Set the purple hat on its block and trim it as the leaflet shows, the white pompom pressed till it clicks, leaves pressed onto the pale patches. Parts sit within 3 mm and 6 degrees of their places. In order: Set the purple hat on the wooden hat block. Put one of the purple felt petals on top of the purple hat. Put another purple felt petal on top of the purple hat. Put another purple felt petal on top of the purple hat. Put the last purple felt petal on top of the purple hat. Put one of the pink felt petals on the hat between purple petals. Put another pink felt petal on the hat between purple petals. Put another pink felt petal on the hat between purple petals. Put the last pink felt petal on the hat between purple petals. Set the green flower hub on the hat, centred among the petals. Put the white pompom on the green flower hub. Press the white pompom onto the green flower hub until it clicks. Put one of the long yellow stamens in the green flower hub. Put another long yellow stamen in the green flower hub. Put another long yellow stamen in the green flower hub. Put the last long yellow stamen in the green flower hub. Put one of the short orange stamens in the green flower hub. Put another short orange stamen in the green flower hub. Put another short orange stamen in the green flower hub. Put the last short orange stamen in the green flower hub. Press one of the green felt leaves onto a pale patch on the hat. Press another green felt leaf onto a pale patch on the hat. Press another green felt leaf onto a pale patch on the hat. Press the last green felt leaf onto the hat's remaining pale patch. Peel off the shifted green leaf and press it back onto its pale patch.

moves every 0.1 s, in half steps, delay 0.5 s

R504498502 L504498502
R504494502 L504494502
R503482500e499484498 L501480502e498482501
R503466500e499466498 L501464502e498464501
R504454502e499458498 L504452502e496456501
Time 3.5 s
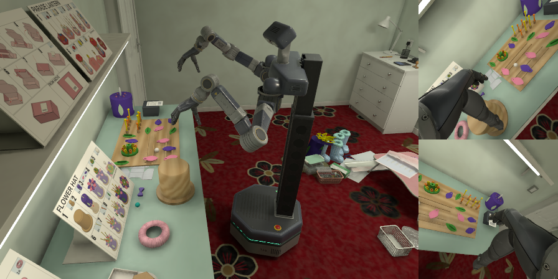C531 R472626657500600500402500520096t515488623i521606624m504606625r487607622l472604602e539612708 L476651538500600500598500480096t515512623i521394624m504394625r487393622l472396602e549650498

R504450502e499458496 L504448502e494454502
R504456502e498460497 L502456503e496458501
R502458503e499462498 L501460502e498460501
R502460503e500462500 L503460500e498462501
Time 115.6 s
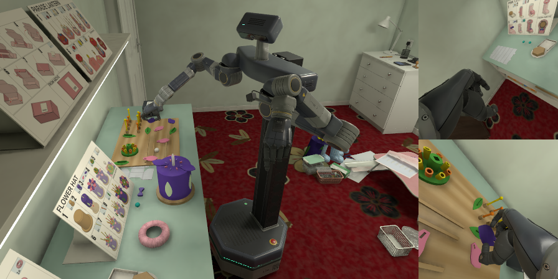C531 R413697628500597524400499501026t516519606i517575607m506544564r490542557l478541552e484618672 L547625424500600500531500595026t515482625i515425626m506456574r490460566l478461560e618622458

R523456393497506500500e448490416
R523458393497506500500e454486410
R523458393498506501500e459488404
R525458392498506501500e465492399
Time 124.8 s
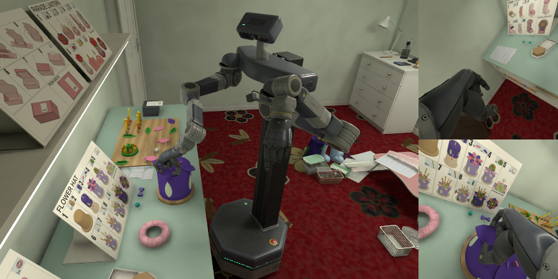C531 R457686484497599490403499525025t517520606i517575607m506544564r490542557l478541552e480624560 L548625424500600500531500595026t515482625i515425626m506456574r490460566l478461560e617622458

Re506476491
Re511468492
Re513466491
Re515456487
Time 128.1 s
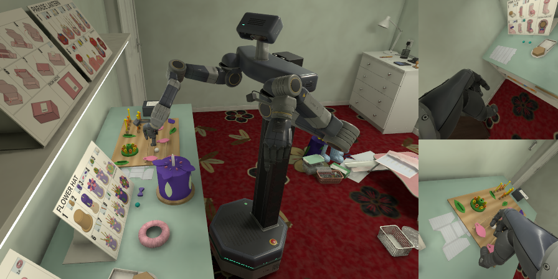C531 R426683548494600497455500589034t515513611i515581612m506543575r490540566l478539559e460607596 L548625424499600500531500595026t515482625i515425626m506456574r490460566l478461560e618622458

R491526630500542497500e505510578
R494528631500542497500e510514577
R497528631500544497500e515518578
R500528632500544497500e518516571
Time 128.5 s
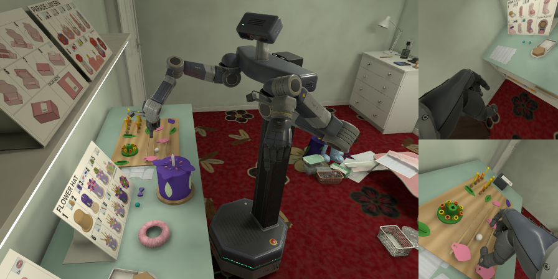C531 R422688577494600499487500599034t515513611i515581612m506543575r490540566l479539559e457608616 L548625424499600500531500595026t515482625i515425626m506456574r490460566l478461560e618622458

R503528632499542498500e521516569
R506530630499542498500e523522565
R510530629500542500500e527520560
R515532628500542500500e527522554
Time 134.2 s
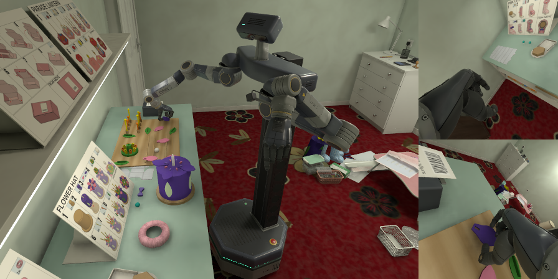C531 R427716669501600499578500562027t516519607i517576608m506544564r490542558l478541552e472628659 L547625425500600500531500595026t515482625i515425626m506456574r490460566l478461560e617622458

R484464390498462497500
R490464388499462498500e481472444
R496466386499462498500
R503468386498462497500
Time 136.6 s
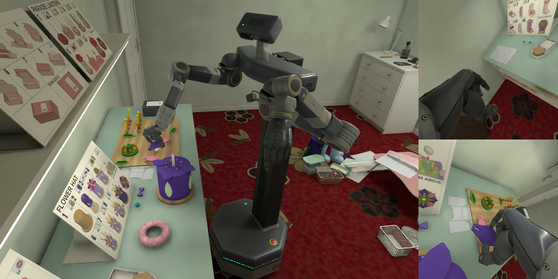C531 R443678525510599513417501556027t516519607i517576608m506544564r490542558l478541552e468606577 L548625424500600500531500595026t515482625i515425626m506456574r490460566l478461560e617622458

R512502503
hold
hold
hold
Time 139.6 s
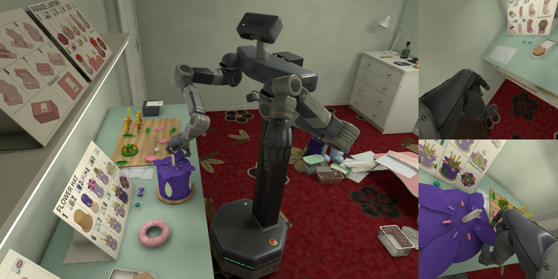C531 R466685517506599515404501529027t516518607i517576608m506544564r490542558l478541552e471607572 L548625424500600500531500595026t515482625i515425626m506456574r490460566l478461560e617622458

hold
hold
hold
Re494518505
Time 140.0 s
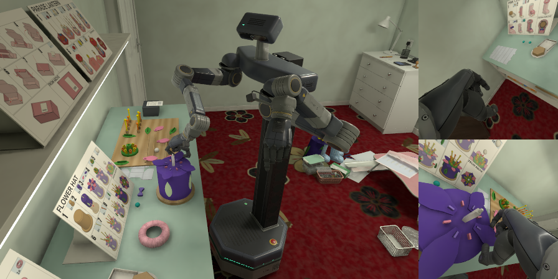C531 R467686516506599515404501529027t516518607i517575608m506544564r490542558l478541552e471607572 L548625424500600500531500595026t515482625i515425626m506456574r490460566l478461560e617622458

Re489534508
hold
hold
hold
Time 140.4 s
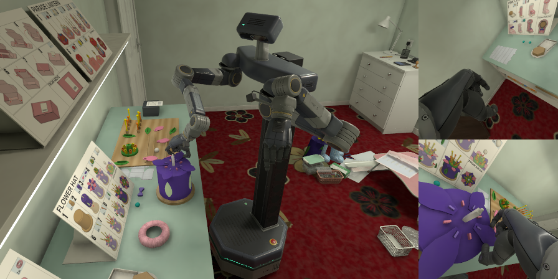C531 R467686516506599515404501529027t516518607i517575608m506544564r490542558l478541552e471607572 L548625424500600500531500595026t515482625i515425626m506456574r490460566l478461560e617622458

R502496503t501503500
Rt500501500i500498500
R501496502t500499500i500501500
R501494502t499498500i500503500
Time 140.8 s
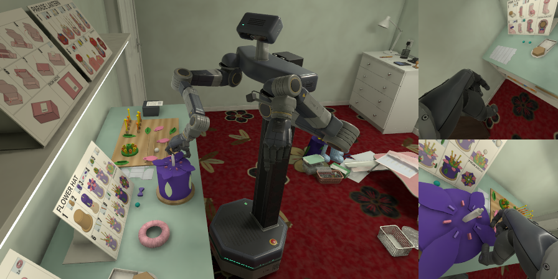C531 R466686516506599515404502529027t516518607i517575608m506544564r490542558l478541552e469612573 L547625424500600500531500595026t515482625i515425626m506456574r490460566l478461560e617622458

R501484502t499497501i499504500
R495476504i499503501m500499504r500499502l500499502
R476478525498502501500t499496504i499504504m500500506r501497503l501498503
R455482553498504501500m500500506r500499506l500499505
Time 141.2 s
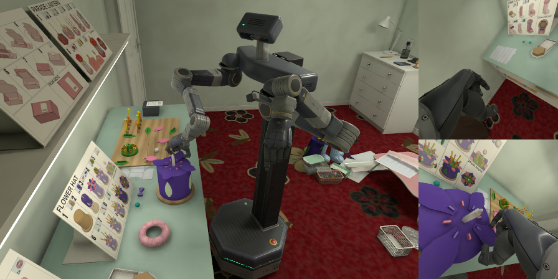C531 R467685516506599515404501529027t516518607i516575608m506544564r490542558l478541552e469611573 L548625424500600500531500595026t515482625i515425626m506456574r490460566l478461560e617622458

R438484581497508500500m500500506
R429486602496510501500l500500503e463478599
R428494612496510501500r500500502e471476609
R434502616497510502500m500500501r500500502l501500502e479482610
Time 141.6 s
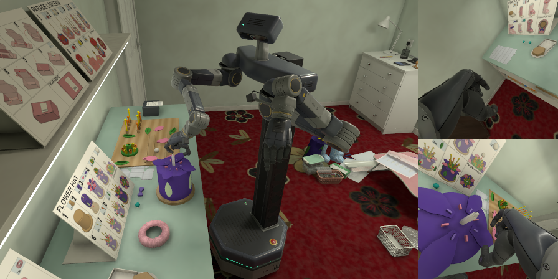C531 R464681518506599514405501530032t515515609i515580609m506544568r490540559l478540554e468609576 L548625424499600500531500595026t515482625i515425626m506456574r490460566l478461560e617622458

R440508618497510502500m500500501e487490611
R444512620497510502500e497492611
R448518622497510502500e506494610
R452524624497510502500e514496607
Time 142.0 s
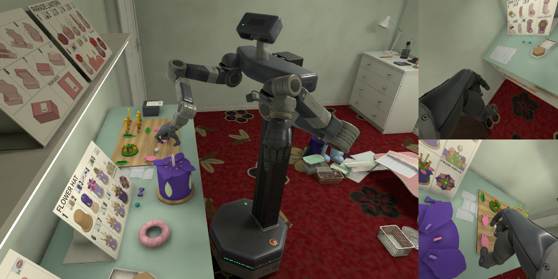C531 R449679539506599511407502536035t515512611i515582612m506544573r490540564l478539558e460605597 L547625424500600500531500595026t515482625i515425626m506456574r490460566l478461560e617622458

R458528625497510502500e522500601
R462532624497510502500e528504596
R467534624497510502500e533506590
R470536624497510502500e540524595
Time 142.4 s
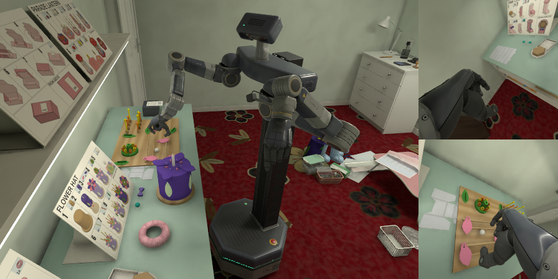C531 R437681562505600508409501542035t515512611i515582612m506544574r490540566l479539560e458603617 L548625424499600500531500595026t515482625i515425626m506456574r490460566l478461560e617622458

R472540625497508502500e547542597
R477542624497510502500e550534585
R482546625498510504500e551522569
R488550623496510505500e551518559
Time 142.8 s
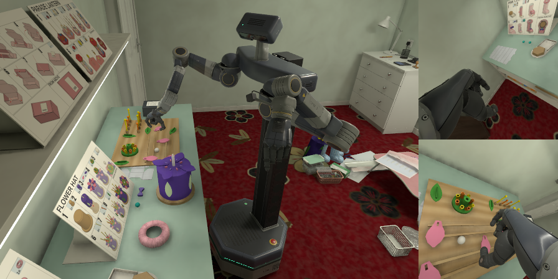C531 R426689592504600505413501550035t515512611i515582612m506544574r490540566l479539560e465603645 L547625424500600500531500595026t515482625i515425626m506456574r490460566l478461560e617622458

R494552621496510505500e551520552
R500552614497510502500e548522544
R505546598497508502500
R507536574498506504500
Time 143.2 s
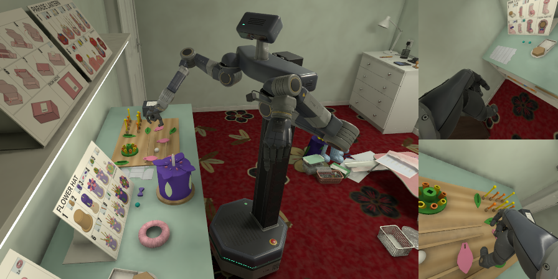C531 R421698616503600502417502555035t515512611i515582612m506544574r490540566l479539560e473609660 L547625424500600500531500595026t515482625i515425626m506456574r490460566l478461560e617622458

R505520541
R504506512
hold
hold
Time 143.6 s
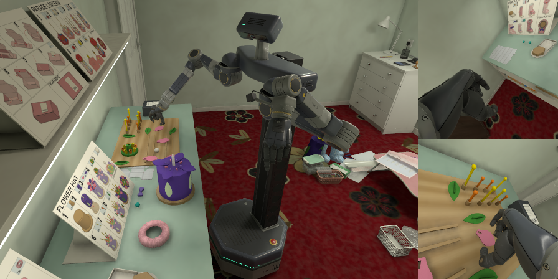C531 R420709642501600499421502561035t515512611i515582612m506544574r490540566l479539560e485614673 L547625424500600500531500595026t515482625i515425626m506456574r490460566l478461560e617622458

hold
hold
hold
R502498499
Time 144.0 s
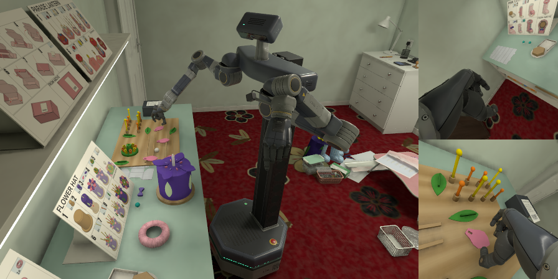C531 R420714650500600499422501563035t515512611i515582612m506544574r490540566l479539560e490617677 L547625424500600500531500595026t515482625i515425626m506456574r490460566l478461560e617622458

hold
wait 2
R500520500502502499500
R500540500503502500500
R502544499e504552502
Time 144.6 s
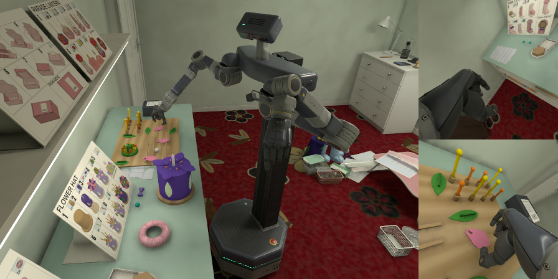C531 R420713650500600499422501563035t515512611i515582612m506544574r490540566l479539560e490617677 L547625424500600500531500595026t515482625i515425626m506456574r490460566l478461560e617622458

R502536499e507546502
R503522500
R501510502t501504496i501495496
Rt502505496
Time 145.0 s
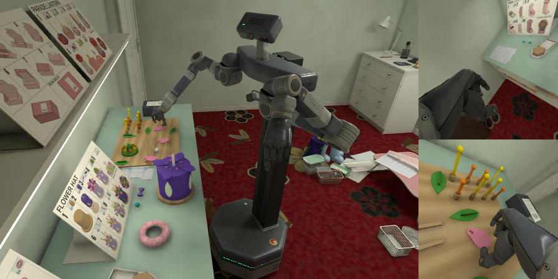C531 R420717650500600500423501563035t515512611i515582612m506544574r490540566l479539560e489619676 L548625424500600500531500595026t515482625i515425626m506456574r490460566l478461560e617622458

R501508502i500495497
Rt501504499i500497499
Rt500501500
Rt500504499i500496499m500500498r500500499l500500499
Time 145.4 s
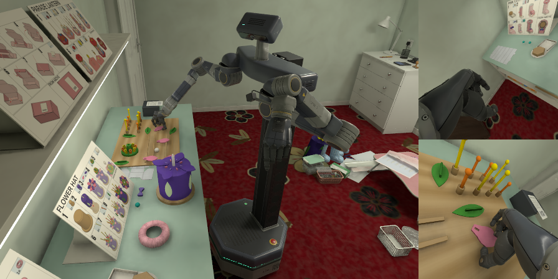C531 R420723649500600500423500563034t515513610i516581611m506544574r490540566l479539560e489627676 L548625424499600500531500595026t515482625i515425626m506456574r490460566l478461560e617622458

Rt500504499i501496499m500500497r500500497l500500497
Rm500500497l501500497
Rm500500497r500500497
R501494502i500496499m500500497r500500497l501501498
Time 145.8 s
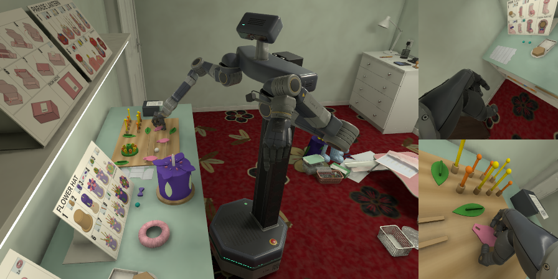C531 R420724649500600500423500564027t516518607i516576608m506544574r490540566l479539560e489628676 L547625424500600500531500595026t515482625i515425626m506456574r490460566l478461560e617622458

R501488502m500500497l500500498
R501484502m500500497r500500497l500500498
R499482496m500500497r500501497l500500498
R485478479502494499500
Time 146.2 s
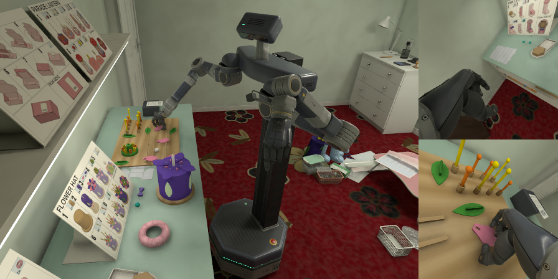C531 R420724649500600500423500564026t516518607i517575607m506544571r490540563l479539557e489628676 L547625424500600500531500595026t515482625i515425626m506456574r490460566l478461560e617622458

R472470456502486499500m500501498l500501498
R476462423503478498500e459476471 Le500502500
R490456398503474498500r500501499l500501499e454472464
R502454387503474498500e456472460
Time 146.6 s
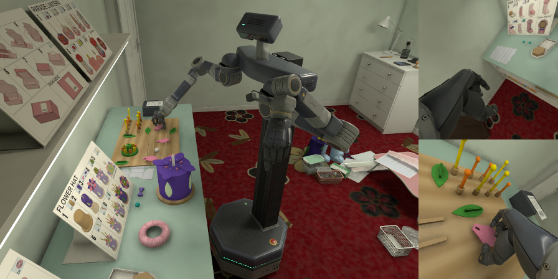C531 R420721649500600500423500563026t516518607i516575607m506544567r490540559l479540554e489626676 L547625424500600500531500595026t515482625i515425626m506456574r490460566l478461560e617622458

R509456387505474496500e456478458
R514456388506472498500e457482452
R517458388504472499500e459482451
R520460389503472498500e459480444
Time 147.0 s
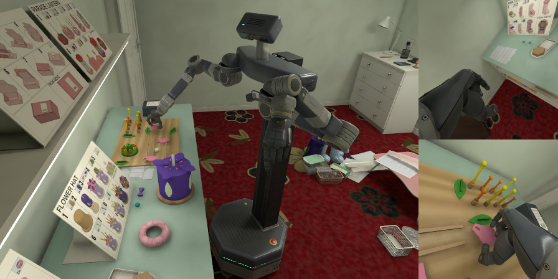C531 R415713633501600502414500551027t516518607i516575607m506545565r490541558l478541552e482621670 L547625424500600500531500595026t515482625i515425626m506456574r490460566l478461560e617622458

R520462389503474498500e460482442
R524464388504474499500e461488434
R527460388504472499500e466488433
R528462390504472499500e468488426
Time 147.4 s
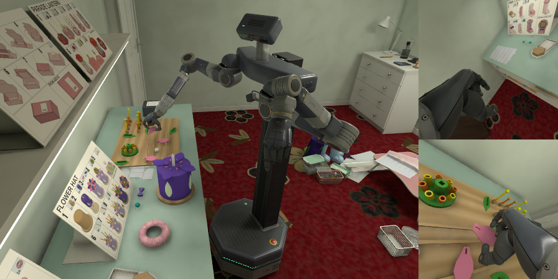C531 R418705611502600507406499534027t516518607i516575607m506545565r490542557l478541552e474617663 L547625424500600500531500595026t515482625i515425626m506456574r490460566l478461560e617622458

R528464390504474499500e472486424
R531466390503474500500e476488421
R536466390503472500500e481492417
R537466391504472499500e486490413
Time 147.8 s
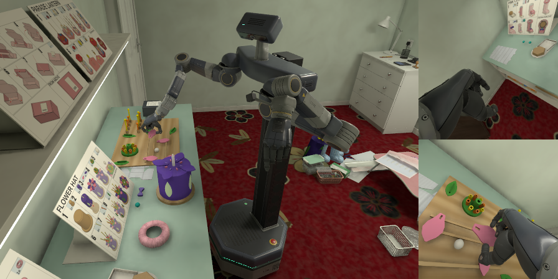C531 R423695582501599511401500511027t516518607i516575607m506545565r490542557l478541552e464613646 L547625424500600500531500595026t515482625i515425626m506456574r490460566l478461560e617622458

R539468392503472500500e492492414
R542470392504474502500e497496411
R545472392504474502500e502496412
R552478395503472500500e509494411
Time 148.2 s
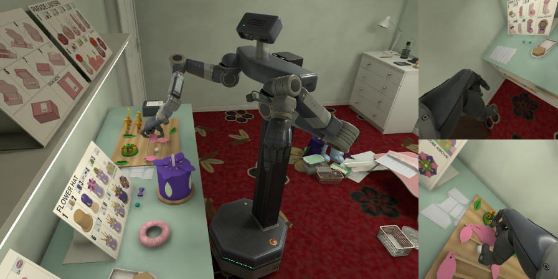C531 R430687557498599514401500490027t516518607i516575607m506545565r490542557l478541552e458610628 L547625424500600500531500595026t515482625i515425626m506456574r490460566l478461560e617622458

R559484405503472500500
R560496429502478503500
R554508458501484502500
R533508484500490500500
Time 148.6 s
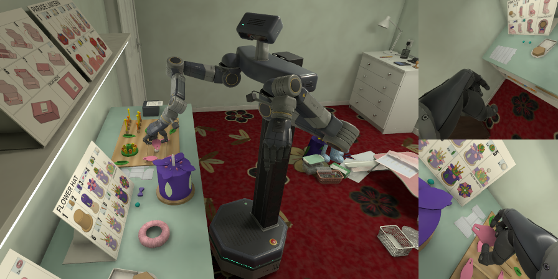C531 R438681535495598517404500472027t516518607i516575607m506545565r490542557l478541552e457609613 L548625424500600500531500595026t515482625i515425626m506456574r490460566l478461560e617622458

hold
hold
hold
hold
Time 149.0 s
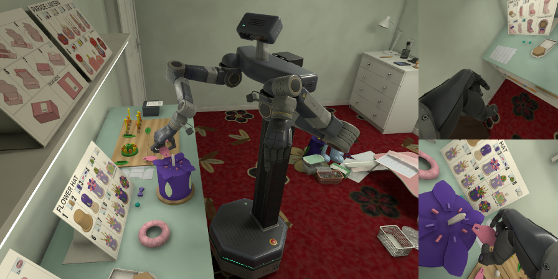C531 R451679516491598519411500455027t516518607i516575607m506545565r490542557l478541552e460609595 L548625424500600500531500595026t515482625i515425626m506456574r490460566l478461560e617622458

hold
R506510501499504498500
R509518498496506498500
R503516498
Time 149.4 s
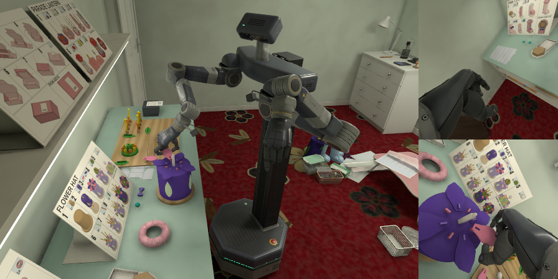C531 R453680515490598518412500452027t516518607i516575607m506545565r490542557l478541552e460610593 L547625424500600500531500595026t515482625i515425626m506456574r490460566l478461560e617622458

R497508500500502500500e503500490
R502504503
R509500506
R505500506
